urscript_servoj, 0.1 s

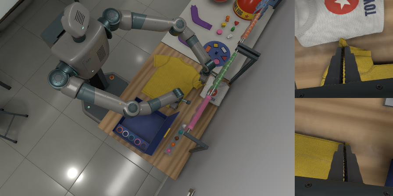R joints 72 -10 -97 50 -108 72 -116, 684 138 29, 12 0 -99, 0 -100 0, 3. L joints 75 40 -97 57 87 -62 19, 760 426 45, 14 0 -99, 0 -100 0, 5. Torso joints 778. Base. Camera 711 -343 1586, -15 26 -95, 83 55 1
servoj([1.2531, -0.1672, -1.6912, 0.8678, -1.8894, 1.2586, -2.0276]) # right
rq_move(249) # right
servoj([1.3145, 0.6964, -1.6900, 0.9888, 1.5143, -1.0896, 0.3248]) # left
rq_move(245) # left
set_torso([0.778])
set_base([0.000, 0.000, 0.0000])

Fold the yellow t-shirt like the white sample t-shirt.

servoj([1.2424, -0.1916, -1.6825, 0.7952, -1.8677, 1.2567, -2.0810]) # right
rq_move(253) # right
servoj([1.3026, 0.7005, -1.6954, 1.0029, 1.5065, -1.0940, 0.3420]) # left
rq_move(242) # left
